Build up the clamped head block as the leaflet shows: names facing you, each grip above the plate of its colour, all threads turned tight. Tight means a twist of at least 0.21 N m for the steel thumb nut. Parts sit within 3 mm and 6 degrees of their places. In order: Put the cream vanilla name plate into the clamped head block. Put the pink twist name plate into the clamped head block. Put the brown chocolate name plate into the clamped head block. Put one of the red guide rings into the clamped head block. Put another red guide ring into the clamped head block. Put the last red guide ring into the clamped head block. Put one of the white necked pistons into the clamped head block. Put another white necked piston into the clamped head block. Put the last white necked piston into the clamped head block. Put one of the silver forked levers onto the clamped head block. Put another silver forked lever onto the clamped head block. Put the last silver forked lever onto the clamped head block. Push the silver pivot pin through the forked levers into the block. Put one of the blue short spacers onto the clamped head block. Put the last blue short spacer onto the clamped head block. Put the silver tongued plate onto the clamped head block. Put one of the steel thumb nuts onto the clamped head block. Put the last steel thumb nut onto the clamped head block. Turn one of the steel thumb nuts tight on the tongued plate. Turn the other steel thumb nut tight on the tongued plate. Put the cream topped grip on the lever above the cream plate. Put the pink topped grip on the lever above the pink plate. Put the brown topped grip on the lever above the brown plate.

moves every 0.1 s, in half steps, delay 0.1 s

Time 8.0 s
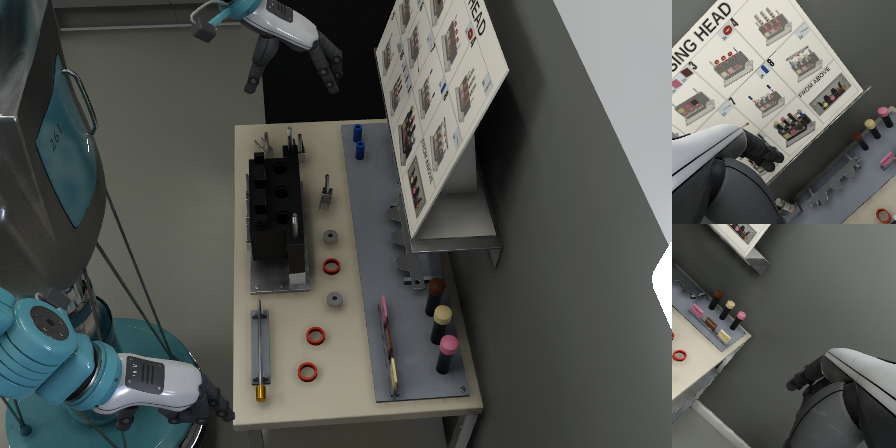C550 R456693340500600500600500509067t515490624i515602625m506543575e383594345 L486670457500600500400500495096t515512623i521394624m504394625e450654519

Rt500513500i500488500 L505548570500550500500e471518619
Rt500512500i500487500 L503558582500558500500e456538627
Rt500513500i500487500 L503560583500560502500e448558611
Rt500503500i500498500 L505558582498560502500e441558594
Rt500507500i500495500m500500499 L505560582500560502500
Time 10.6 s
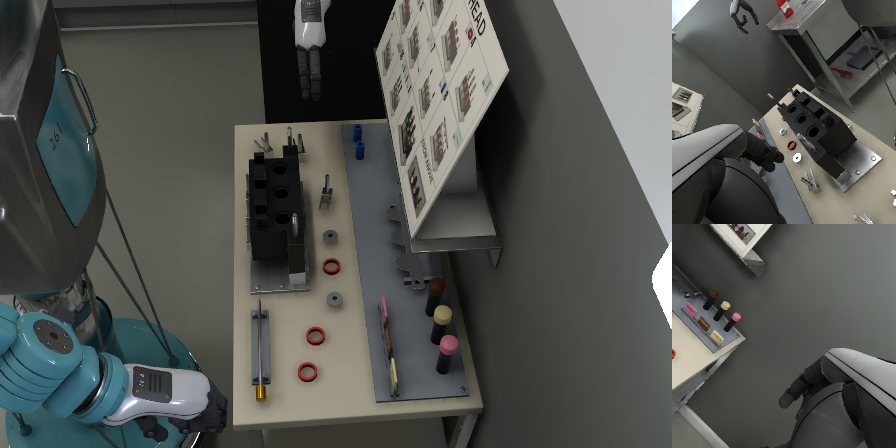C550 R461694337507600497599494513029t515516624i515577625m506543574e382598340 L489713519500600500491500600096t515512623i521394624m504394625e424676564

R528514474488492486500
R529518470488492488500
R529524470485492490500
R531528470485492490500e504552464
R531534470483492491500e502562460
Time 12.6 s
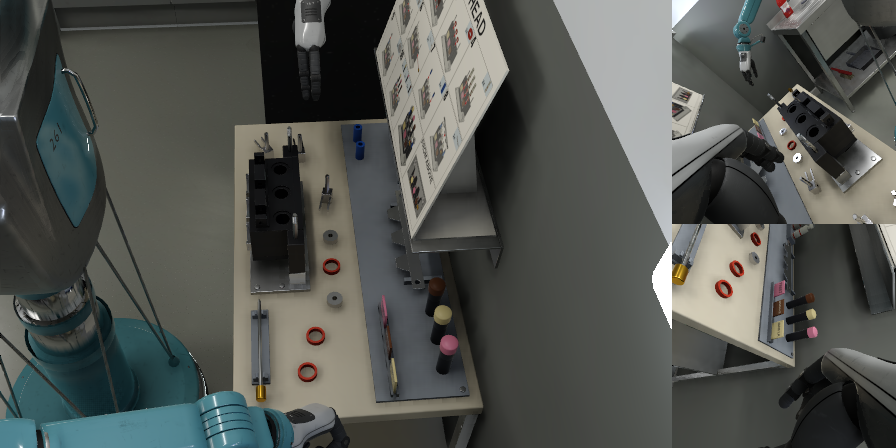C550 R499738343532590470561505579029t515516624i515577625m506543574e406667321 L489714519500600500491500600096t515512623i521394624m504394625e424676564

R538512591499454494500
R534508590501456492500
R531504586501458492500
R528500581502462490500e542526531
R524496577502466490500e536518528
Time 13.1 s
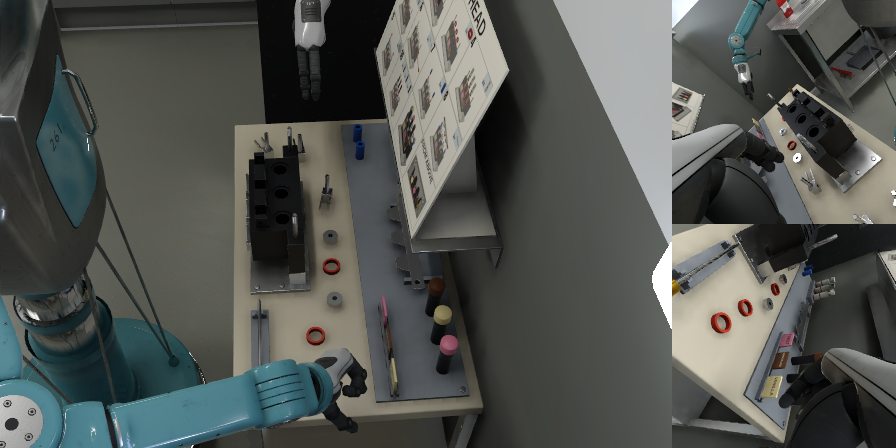C550 R510741370547587487521503598029t515516624i515577625m506543574e419677329 L489713519500600500491500600096t515512623i521394624m504394625e424676564

R520494568502470490500e532516527
R517492559504474490500e527514524
R513492547504478490500e521510520
R508494538503482492500e516508515
R506496525501488496500
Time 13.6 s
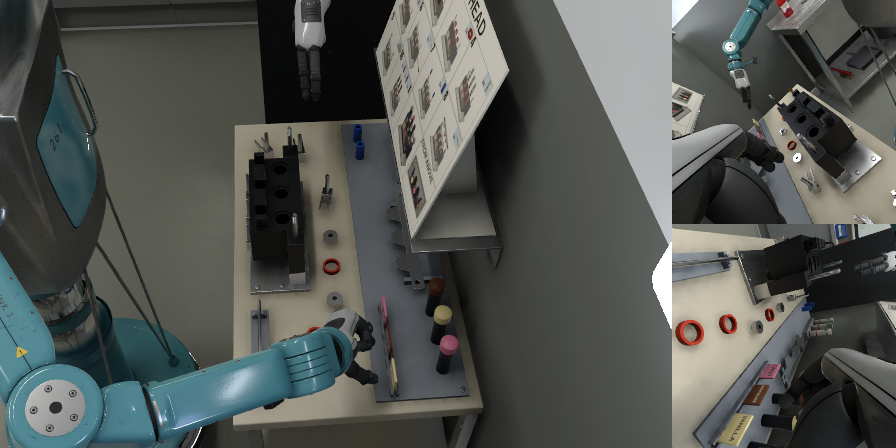C550 R515739387556583502496500600029t515516624i515577625m506543574e427681335 L489713519500600500491500600096t515512623i521394624m504394625e424676565

R504498515500494498500
hold
hold
R500502500
R502518498
R506538499
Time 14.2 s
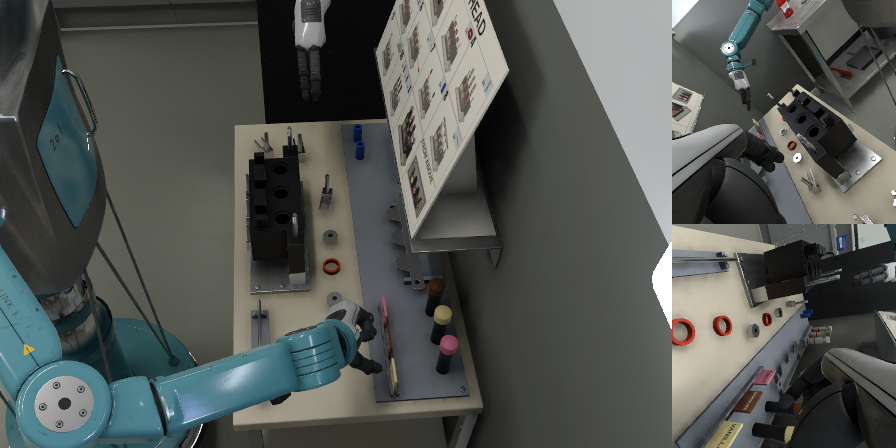C550 R515739390557582505492500600029t515516624i515577625m506543574e429682337 L489713519500600500491500600096t515512623i521394624m504394625e424676565

R512554500
R518560501
R522552501
R522540501
R520530501
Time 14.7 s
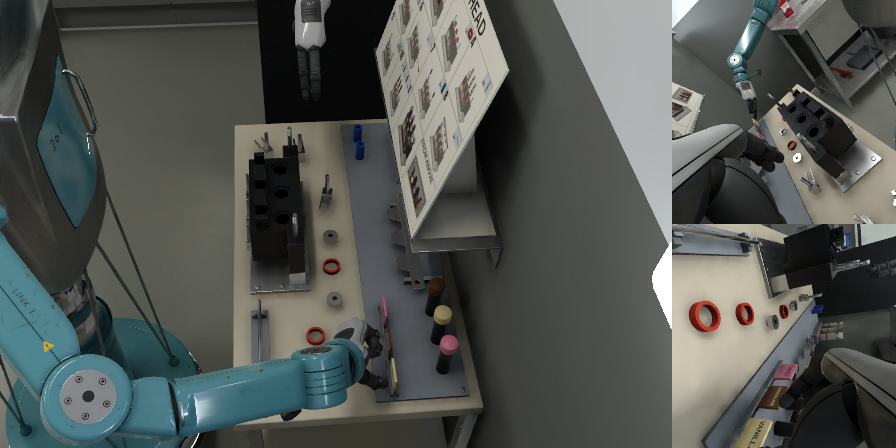C550 R519752390557582505492500600029t515516624i515577625m506543574e432689344 L489714519500600500491500600096t515512623i521394624m504394625e424676565

R514522500
R508512501
hold
hold
hold
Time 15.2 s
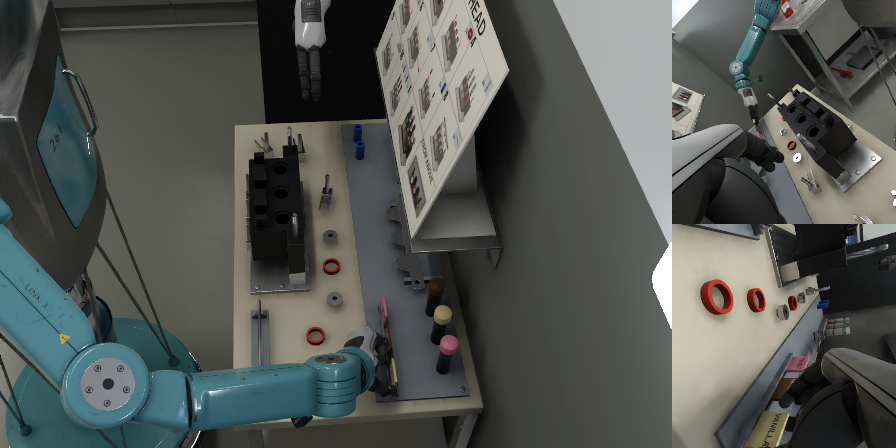C550 R522757390557582505492500600029t515516624i515577625m506543574e435692350 L489713519500600500491500600096t515512623i521394624m504394625e424676565

Rt500505500i500495500
R502498500
Ri500495500
Rt500504500i500495500
Rt500504500i500495500
Rt500504500i500495500
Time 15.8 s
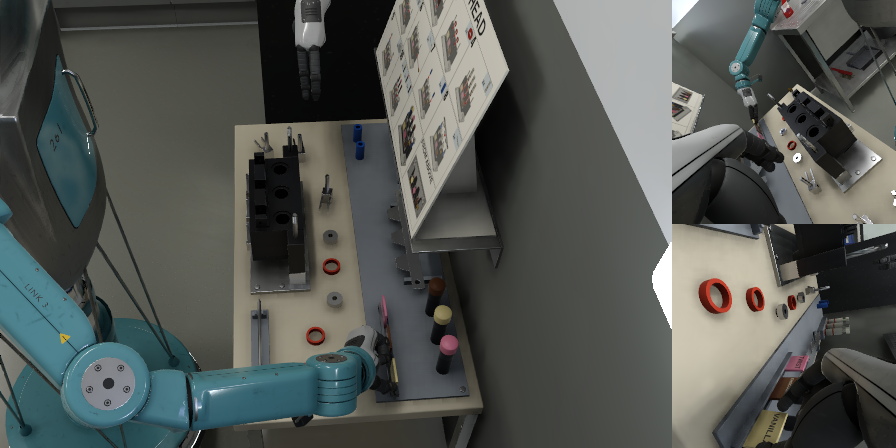C550 R523756390557582505492500600022t516521624i515573625m506543574e435692350 L489713519500600500491500600096t515512623i521394624m504394625e424676565

Rt500504500i500495500
Rt500504500i500495500
Rt500505500i500495500
Rt500505500i500495500
Rt500503499i500497499
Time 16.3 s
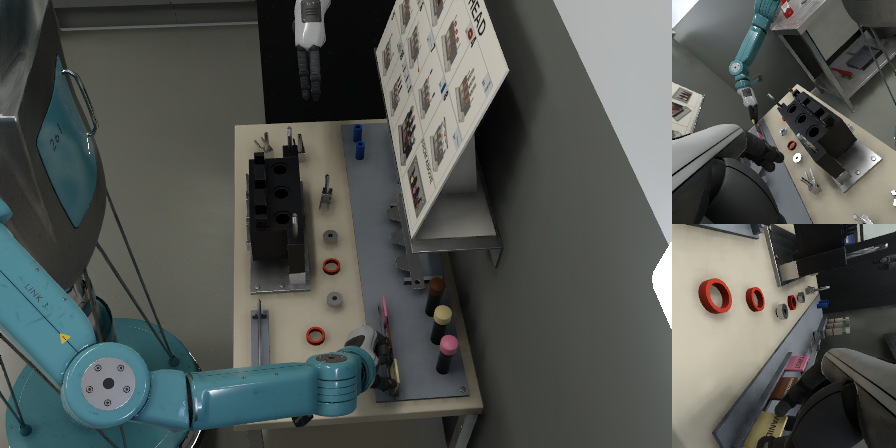C550 R523756390557582505492500600013t516526625i515566626m506543574e435692350 L489713519500600500491500600096t515512623i521394624m504394625e424676565

Rt500507498i501493498m500500498
Rt500510497i501489497m500500497
Rt500511497i501489497
R500496500m500500497
R500490500m500500497
R500484500m500500497
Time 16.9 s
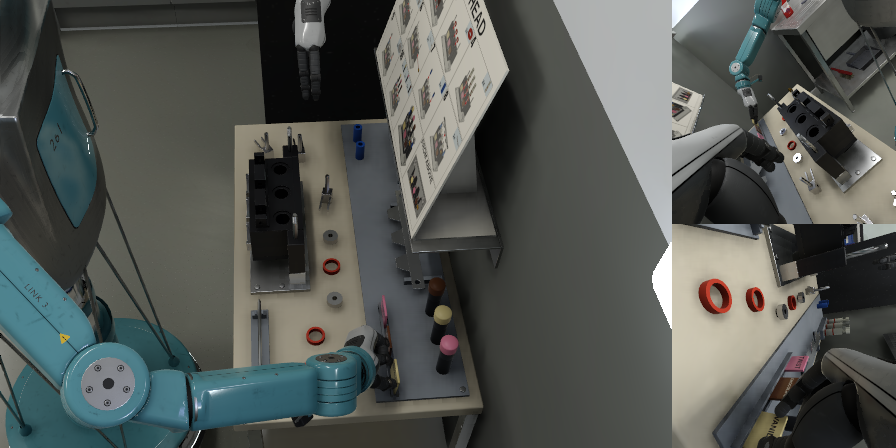C550 R523756390557582505492500600013t515526624i515565626m506543571e435692349 L489713519500600500491500600096t515512623i521394624m504394625e424676565

R500478500m500500497
R500474498
R500472498m500500497
R500478500
Rm500500497
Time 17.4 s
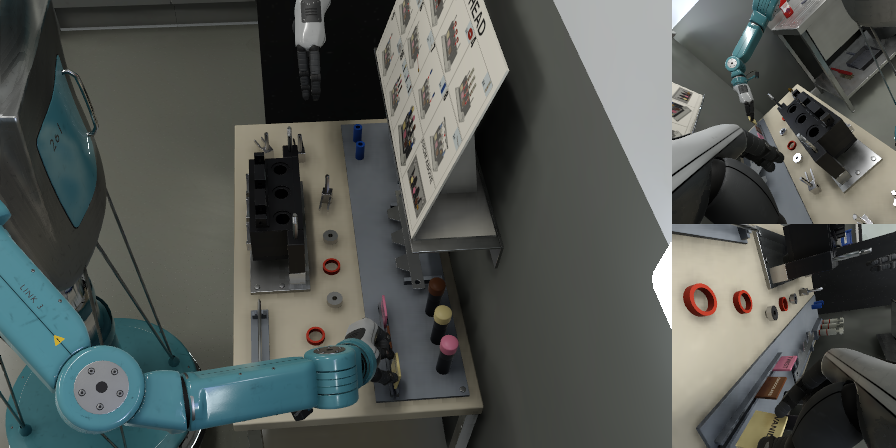C550 R523750390557582505492500600013t515526624i515565626m506543567e434689347 L489713519500600500491500600096t515512623i521394624m504394625e424676565

hold
hold
R478496513m500501498e489488480
R454490523
R428484533500500498500
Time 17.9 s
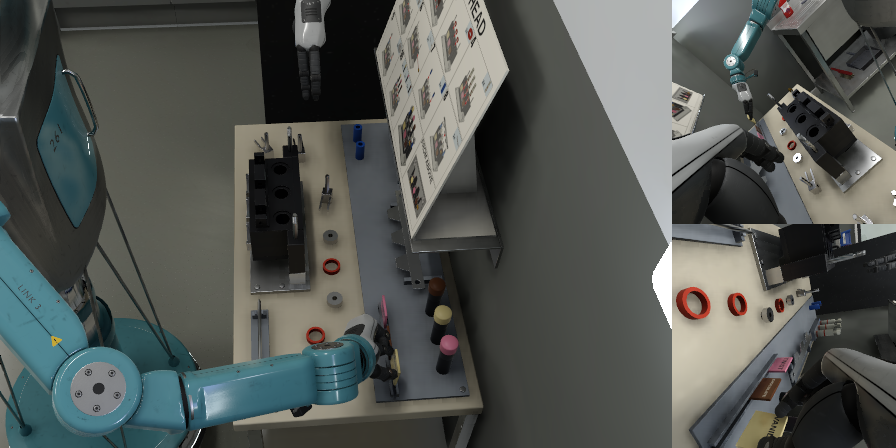C550 R521749391557582505492500600013t515526624i515565626m506544564e433688345 L489714519500600500491500600096t515512623i521394624m504394625e424676565

R412482543
R403480548501500496500
R403480550
R401480549502498498500
R403480550502498498500
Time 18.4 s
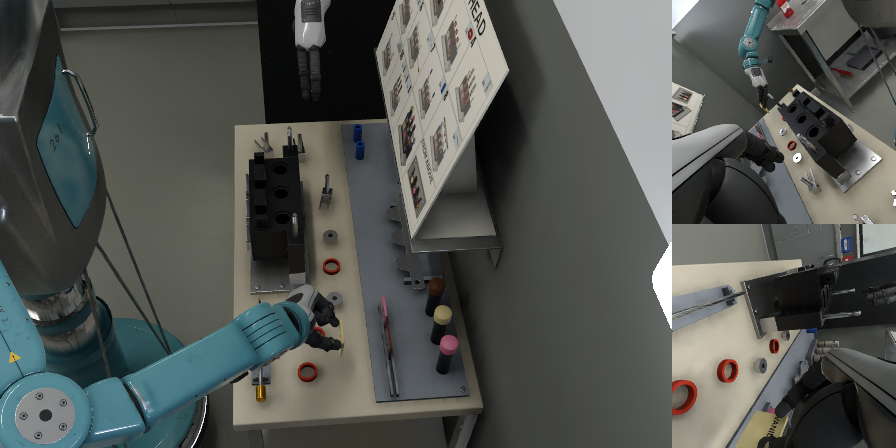C550 R498744402559580504493501600014t515526624i515565626m506544563e422682332 L489713519500600500491500600096t515512623i521394624m504394625e424676565

R403480550
R403480550500500498500
R405480550
R409480552500498498500
R419480564501498496500
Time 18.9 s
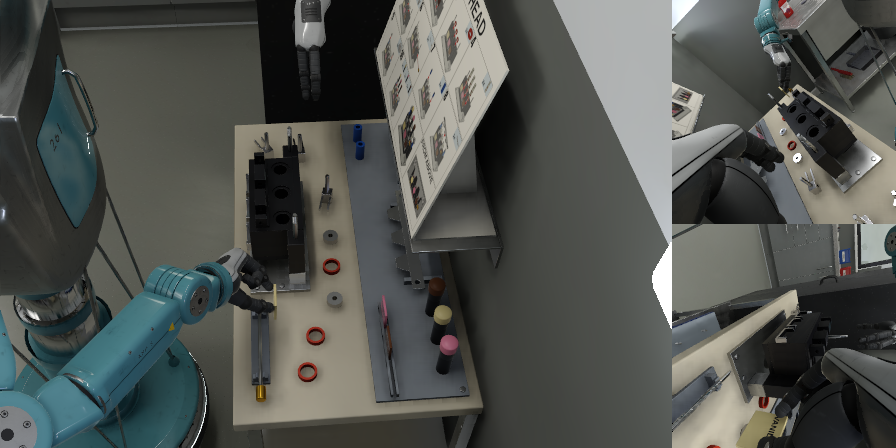C550 R472738415561579504492501600014t515526624i515565626m506544563e413683328 L489713519500600500491500600096t515512623i521394624m504394625e424676565

R431482576501500496500
R448484589
R462486597500500498500
R477488606501500496500
R487488607
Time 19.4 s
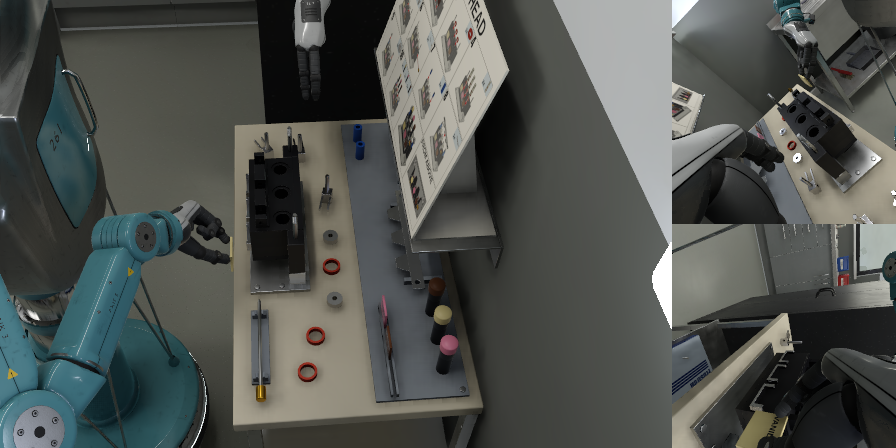C550 R456734436563578505492500600014t515526624i515565626m506544563e414700340 L489713519500600500491500600096t515512623i521394624m504394625e424676565

R489490608500500498500
R491490608501498496500
R491490608
R494490604500500498500
R512494589500500498500
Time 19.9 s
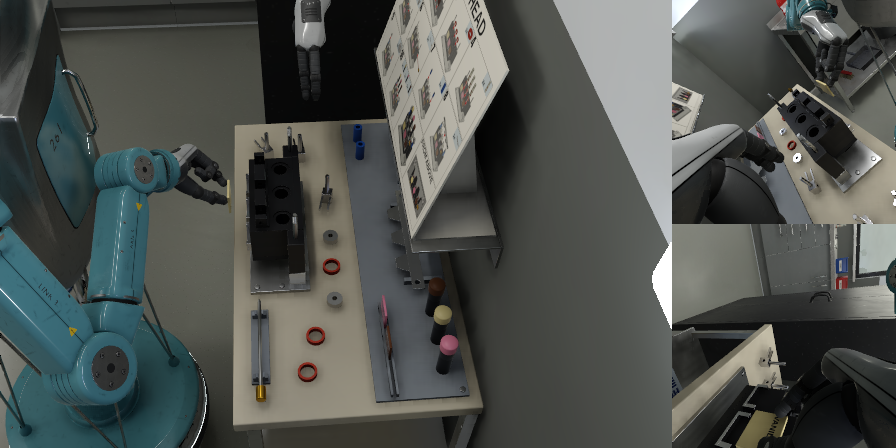C550 R453731465565576506491500600014t515526624i515565626m506544563e422716371 L489713519500600500491500600096t515512623i521394624m504394625e424676564

R530502567501500496500
R527514535
R517522511
R506516501
hold
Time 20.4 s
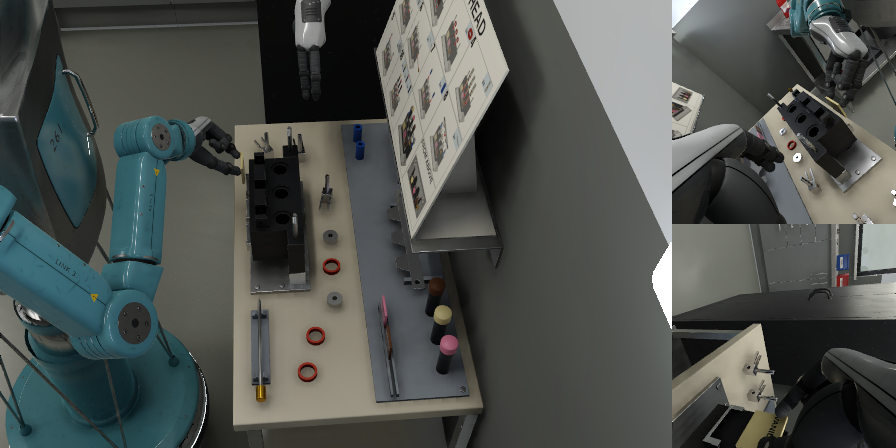C550 R457732480567574505492501600014t515526624i515565626m506544563e425718386 L489714519500600500491500600096t515512623i521394624m504394625e424676565

R500502498
hold
hold
R506508501501500496500
R510516500501500494500
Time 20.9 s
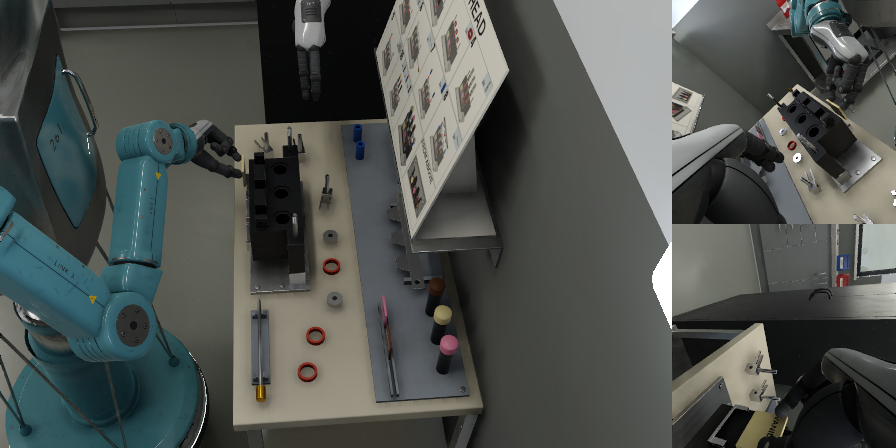C550 R458734479567574506491500600014t515526624i515565626m506544563e425718385 L489713519500600500491500600096t515512623i521394624m504394625e424676565

R508516499
R504512501
R502512500
R500512500
hold
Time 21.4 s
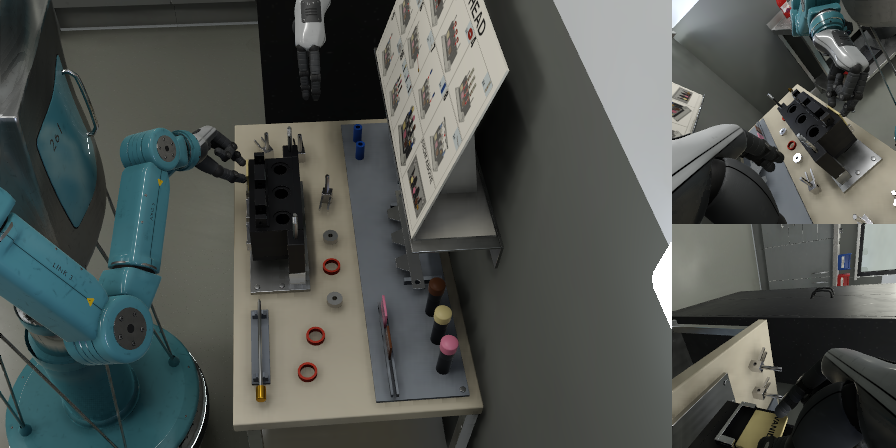C550 R459737480569573506491500600014t515526624i515565626m506544563e424718384 L489713519500600500491500600096t515512623i521394624m504394625e424676565

R500502500
hold
hold
R500506500500500502500
R500514500499500504500
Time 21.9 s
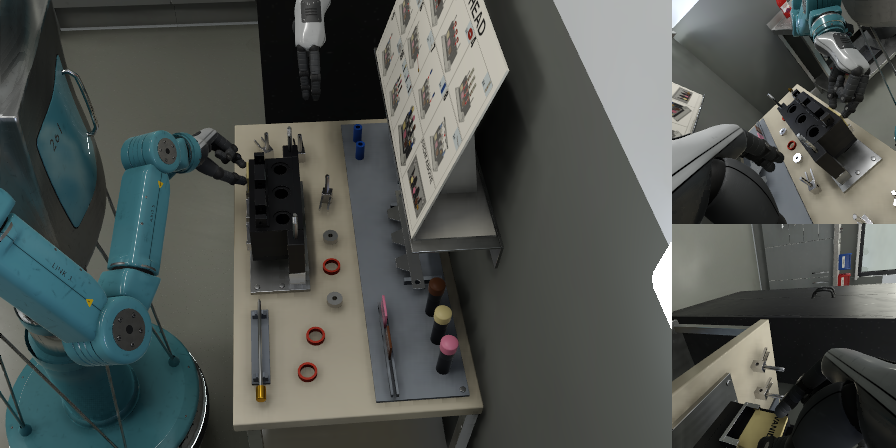C550 R459738480569573506491500600014t515526624i515565626m506544563e423719384 L489713519500600500491500600096t515512623i521394624m504394625e424676565

R502516500501500504500
R502512500501500504500
R500506500
hold
hold
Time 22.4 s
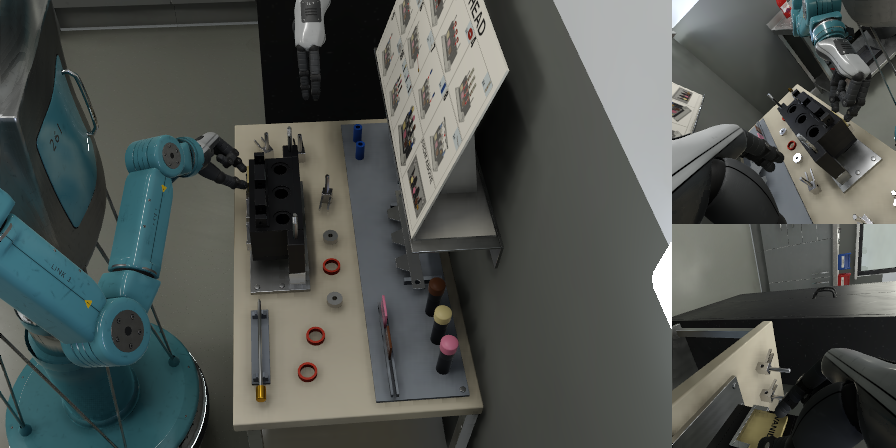C550 R459741480566575506492499600014t515526624i515565626m506544563e423719384 L489713519500600500491500600096t515512623i521394624m504394625e424676565

Rt501509498i502491497m500500501
Rt501502499i501499499m500501504
Rt500493500i500509500m500499509
Rt500490500i500512500m500499506
Ri499512500
R500500500i500506500m500500502
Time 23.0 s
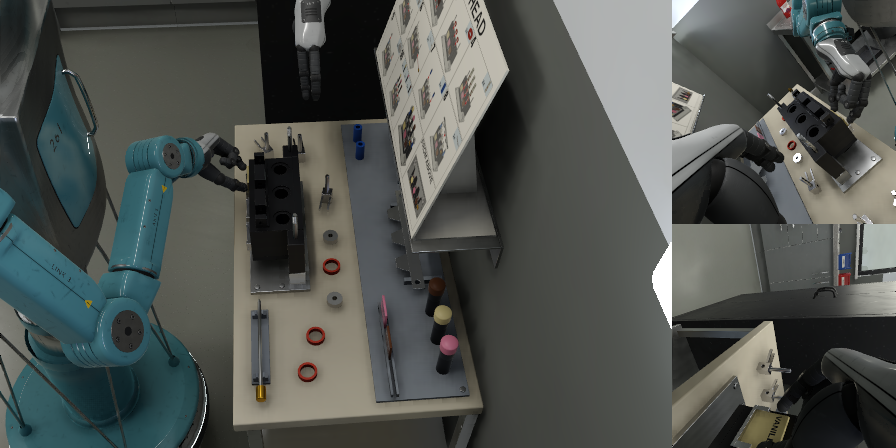C550 R459741480566575506491500600024t515520624i515574626m506543570e423719384 L489714519500600500491500600096t515512623i521394624m504394625e424676565

Ri500501500m500500504
Rm500500504
R498488500
R492464499
R497438493
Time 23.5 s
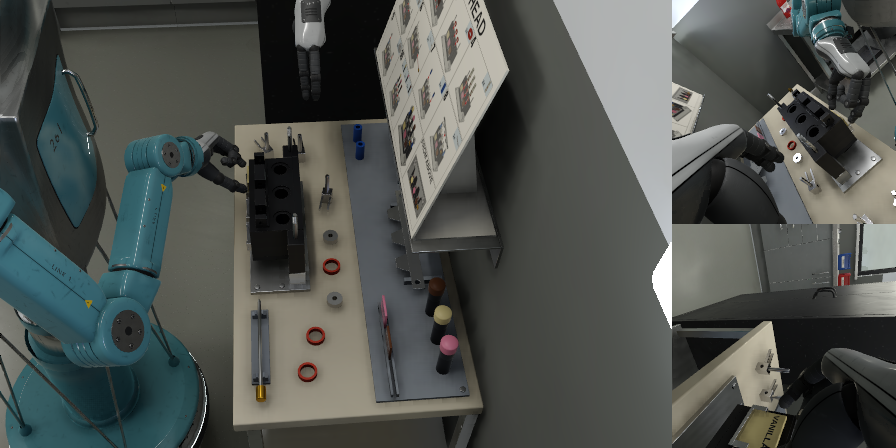C550 R459739479566575506491500600029t515516624i515577625m506543574e423719384 L489713519500600500491500600096t515512623i521394624m504394625e424676565

R511416483500500502500
R525410470
R535414457497500504500
R544436442
R550464425499500504500
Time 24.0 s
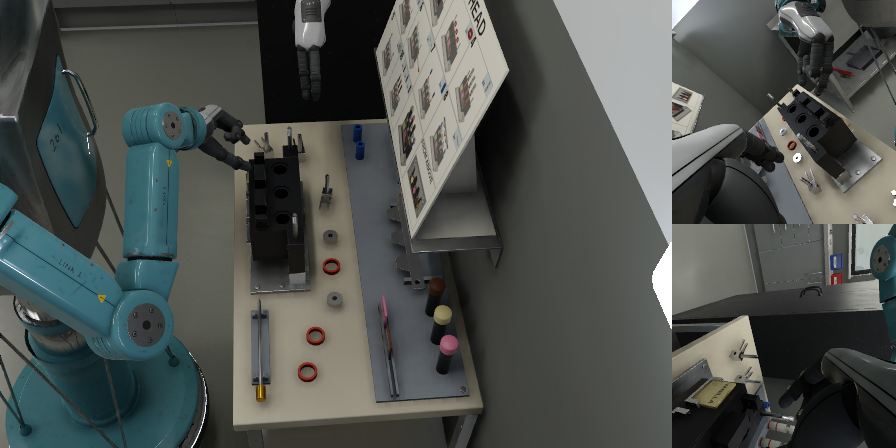C550 R464718472565576506491500600029t515516624i515577625m506543574e432712383 L489713519500600500491500600096t515512623i521394624m504394625e424676565

R554486413
R557494410500502502500
R557498410499502504500
R556500412
R556502412500500502500
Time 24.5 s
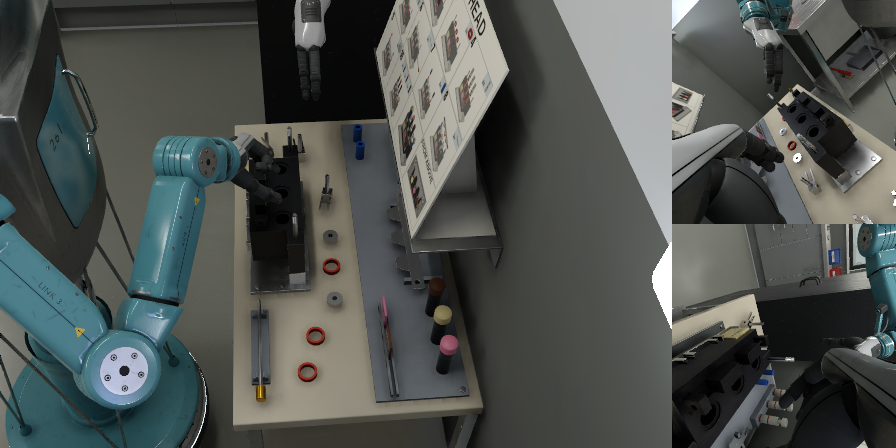C550 R479715449562578505492500600029t515516624i515577625m506543574e434703362 L489713519500600500491500600096t515512623i521394624m504394625e424676565

R558504412500500502500
R562516417499500504500
R564532425
R564550439499500504500
R564568455
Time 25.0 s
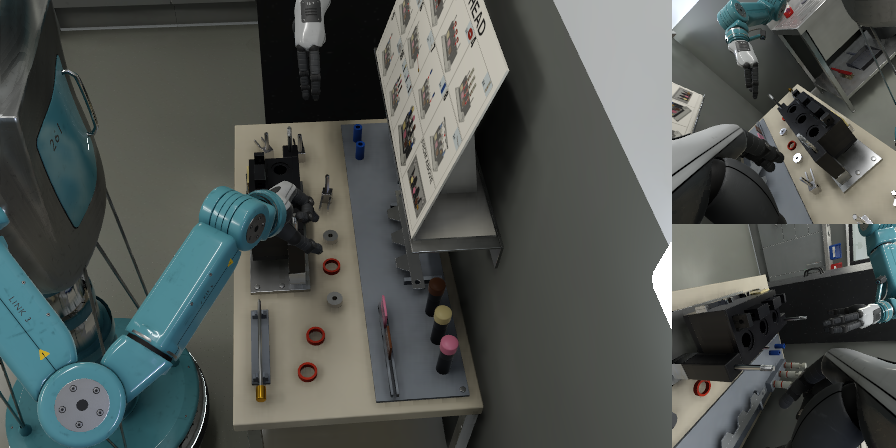C550 R495720427560580505491500600029t515516624i515577625m506543574e429694346 L489713519500600500491500600096t515512623i521394624m504394625e424676565

R561580471498500502500
R558586481498502502500
R555586486499502504500
R554586488
R550578492
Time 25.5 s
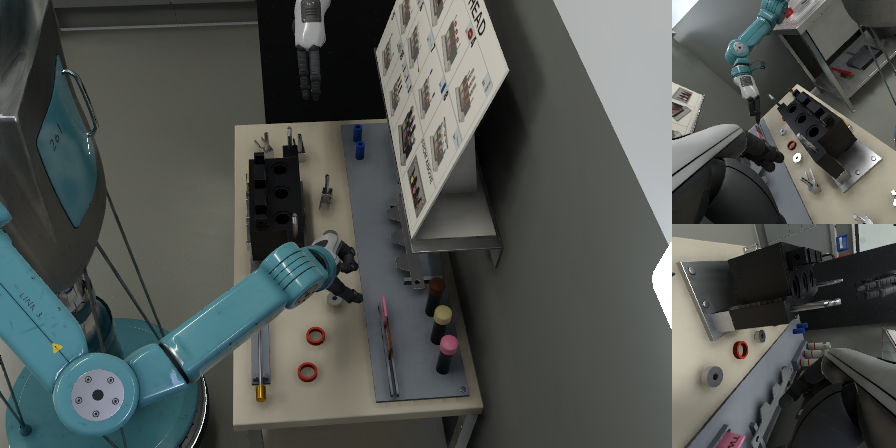C550 R511742420557582505492500600029t515516624i515577625m506543574e431698350 L489713519500600500491500600096t515512623i521394624m504394625e424676565

R541566496498500500500
R532550501
R524534502
R514520502500500500500
R506510501
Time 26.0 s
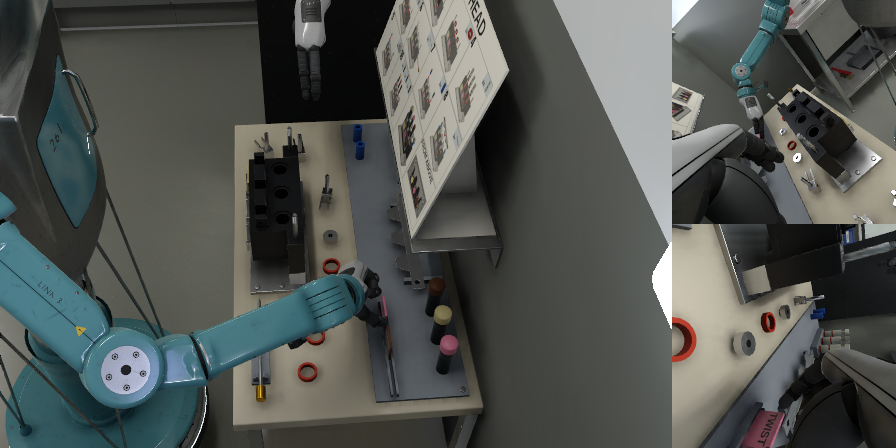C550 R520756420557582504492500600029t515516624i515577625m506543574e435701361 L489713519500600500491500600096t515512623i521394624m504394625e424676565

hold
hold
hold
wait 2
Rt500505500i500495500
hold
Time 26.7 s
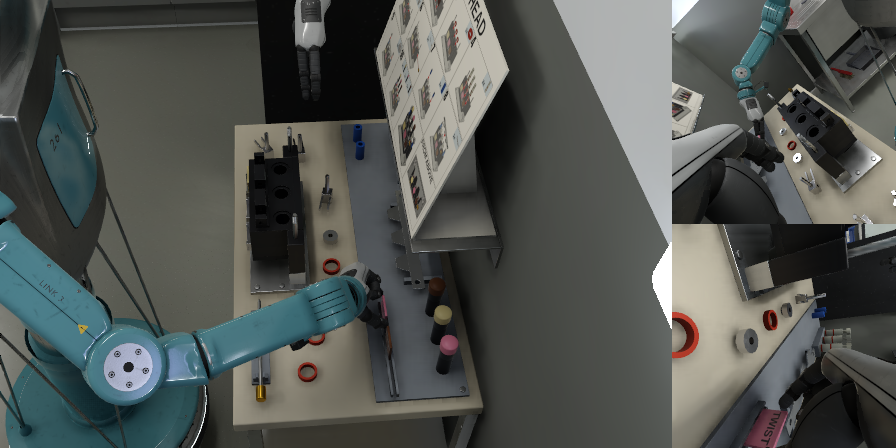C550 R520757420557582504492500600029t515516624i515577625m506543574e436702362 L489713519500600500491500600096t515512623i521394624m504394625e424676565

Rt500505500i500495500
Rt500504500i500495500
Rt500504500i500495500
Rt500504500i500494500
Rt500504500i500494500
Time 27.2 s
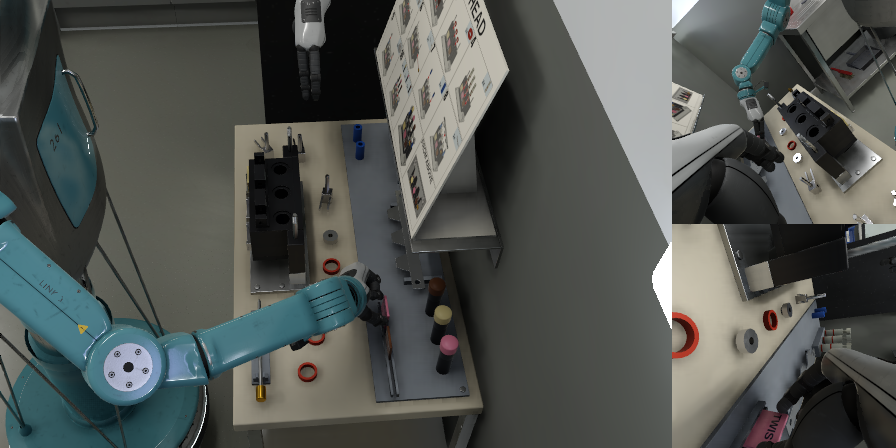C550 R520757420557582504492500600019t515522624i515570626m506543574e436702362 L489713519500600500491500600096t515512623i521394624m504394625e424676565

Rt500505500i500494500
Rt500505500i500499500
R500500500t500505500
Rt500502499i500495499
Rt500505498i501491498m500500499
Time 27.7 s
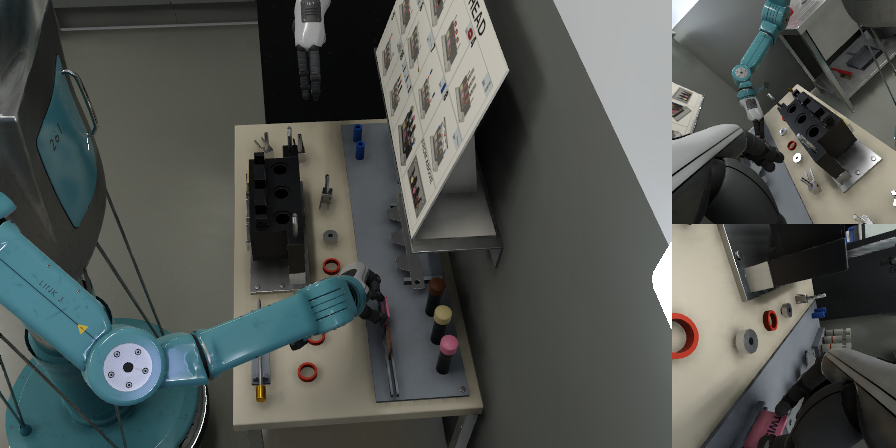C550 R520756420557582504492500600013t515527625i515567626m506543574e436702362 L489713519500600500491500600096t515512623i521394624m504394625e424676565

Rt500509498i501487497m500500497
R500500500t501511497i502486496
R500496500t501510498i502488497m500500497
R500490500t500507498i501492498m500500497
R500482500t500506499i501493498m500500497
R500478500m500500497
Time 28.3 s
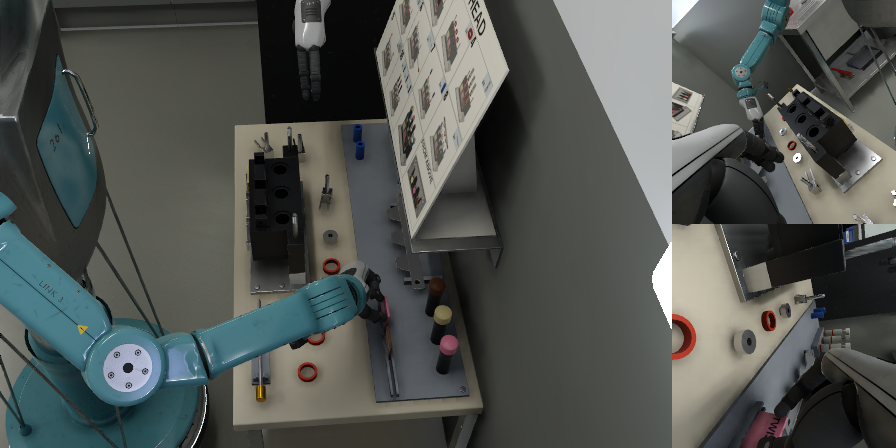C550 R520755420557582504492500600014t515525625i515565626m507544570e436701362 L489713519500600500491500600096t515512623i521394624m504394625e424676565

R500474500m500500497
R500472500
R500478500
R500490500
hold
